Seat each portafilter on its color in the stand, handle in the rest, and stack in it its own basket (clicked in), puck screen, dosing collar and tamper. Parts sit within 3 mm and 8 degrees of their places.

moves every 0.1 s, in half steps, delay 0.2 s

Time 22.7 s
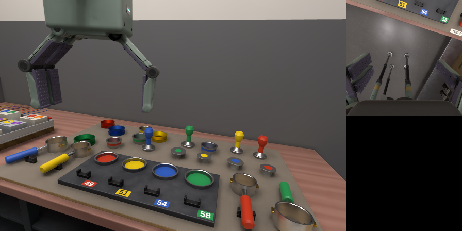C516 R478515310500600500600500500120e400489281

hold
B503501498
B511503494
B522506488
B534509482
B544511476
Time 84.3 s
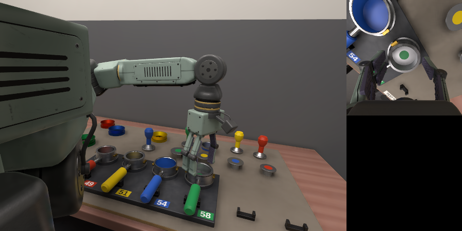C516 R524562363500600500577500564074e437513385

R500500500500500500482
hold
hold
hold
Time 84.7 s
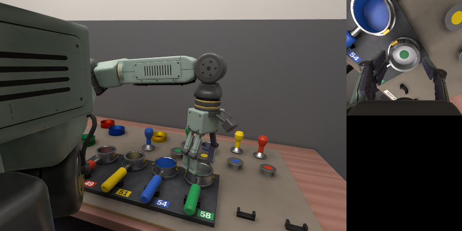C516 R524562363500600500577500564069e437513385

hold
hold
R500502500
R500512500
R500522500
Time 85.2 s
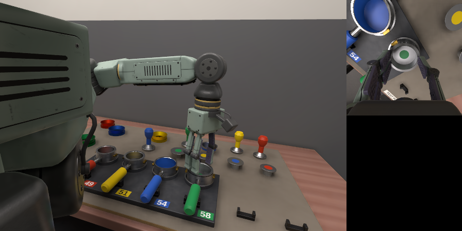C516 R524562363500600500577500564057e437513385

R500526500
R500530500
R500532500
hold
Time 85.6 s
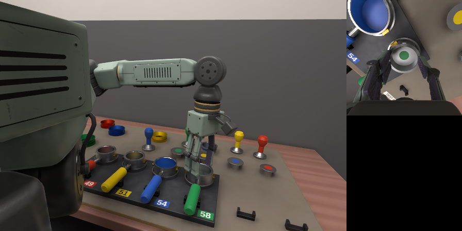C516 R524563363500600500577500564058e437514386

R500530500500500500497
hold
hold
hold
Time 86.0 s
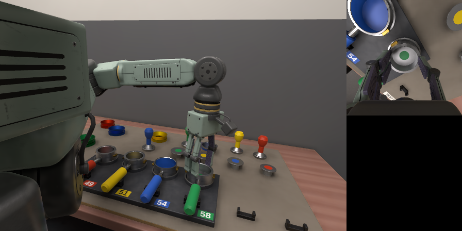C516 R524564363500600500577499564058e437514386

hold
R500518500
R500506500500500500503
R500500500
R501494504500500500503
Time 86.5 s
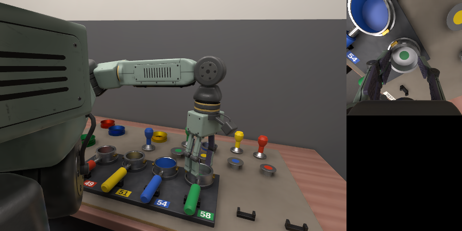C516 R524563363500600500577500564057e438513385

R504486518
R512482540500500500515
R521486570
R528492594500502500500
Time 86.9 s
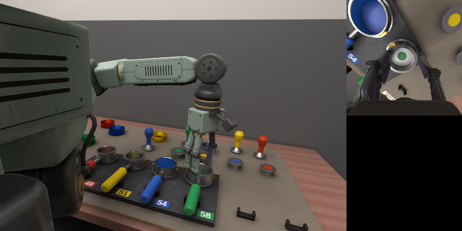C516 R525561367500600500577500564060e438513385

R531498603
R532500606
R533500610
R531502609
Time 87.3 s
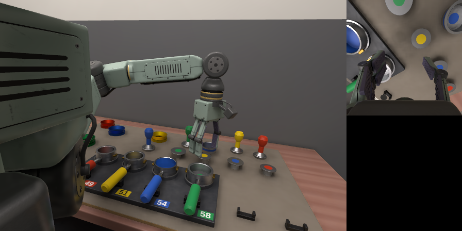C516 R532560389500600499577501564076e443514387

R530508605
R530514601
R521522575
R514526547
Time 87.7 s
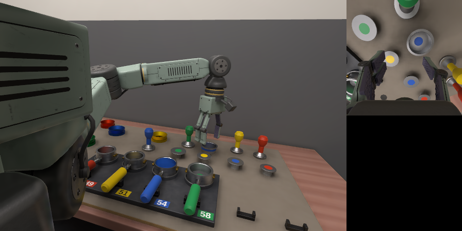C516 R538561411500600499577501564076e453516389

R508518520
R503508505
hold
hold
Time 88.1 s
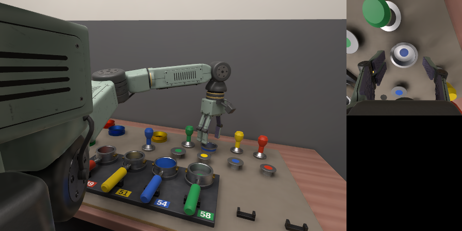C516 R540565417500600500577500563076e456518389

R500510500
R500522500
R500528500
R500524500
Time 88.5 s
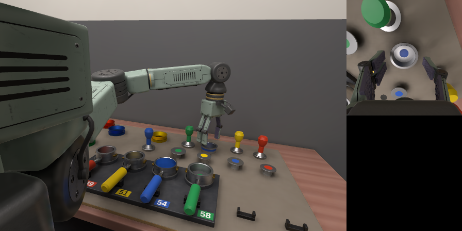C516 R540567417500600500577500564076e455519390

R500514500
R500508500
hold
hold
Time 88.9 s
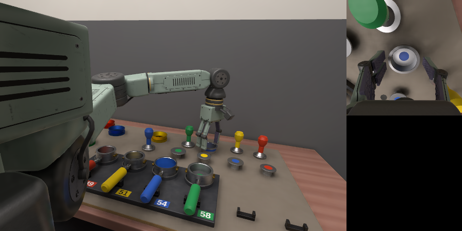C516 R540571417500600500577500564076e455521390

R500500500500500500483
hold
hold
hold
hold
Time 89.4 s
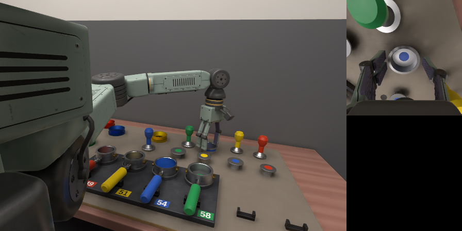C516 R540571417500600500577500564067e455521390

hold
R501496498
R499482497
R496462494
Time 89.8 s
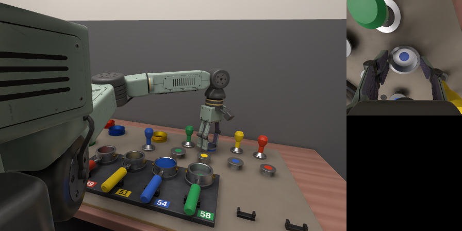C516 R540571417500600500577500564064e455521390

R484442484
R473430468
R458436450
R447456438
